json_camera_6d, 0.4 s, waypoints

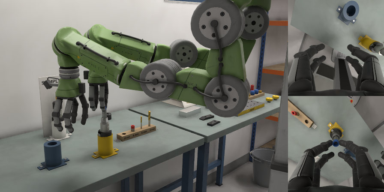R -167 39 1098, -1 97 25, -5 25 -97, 14, tips 18 -15 147, 18 15 147, -18 13 146, -18 -13 146. L -227 88 929, -1 97 25, 31 -23 92, 57, tips 18 37 147, 18 -37 146, -18 -36 146, -18 36 146. Base. Camera 1362, 1 -97 -25
{"right": {"position": [-0.167, 0.039, 1.098], "rotation": [0.999, 0.020, -0.050, -0.053, 0.249, -0.967], "gripper": 0.014, "thumb": [0.018, -0.015, 0.147], "index": [0.018, 0.015, 0.147], "middle": [-0.018, 0.013, 0.146], "ring": [-0.018, -0.013, 0.146]}, "left": {"position": [-0.227, 0.088, 0.929], "rotation": [-0.951, -0.083, 0.296, 0.308, -0.233, 0.923], "gripper": 0.057, "thumb": [0.018, 0.037, 0.147], "index": [0.018, -0.037, 0.146], "middle": [-0.018, -0.036, 0.146], "ring": [-0.018, 0.036, 0.146]}, "base": [0.000, 0.000, 0.000]}

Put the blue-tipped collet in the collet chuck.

{"right": {"position": [-0.167, 0.069, 1.105], "rotation": [0.999, 0.021, -0.049, -0.053, 0.249, -0.967], "gripper": 0.010, "thumb": [0.018, -0.013, 0.146], "index": [0.018, 0.012, 0.146], "middle": [-0.018, 0.012, 0.146], "ring": [-0.018, -0.013, 0.146]}, "left": {"position": [-0.227, 0.087, 0.929], "rotation": [-0.951, -0.083, 0.298, 0.309, -0.231, 0.922], "gripper": 0.058, "thumb": [0.018, 0.037, 0.147], "index": [0.018, -0.037, 0.147], "middle": [-0.018, -0.037, 0.146], "ring": [-0.018, 0.036, 0.146]}, "base": [0.000, 0.000, 0.000]}
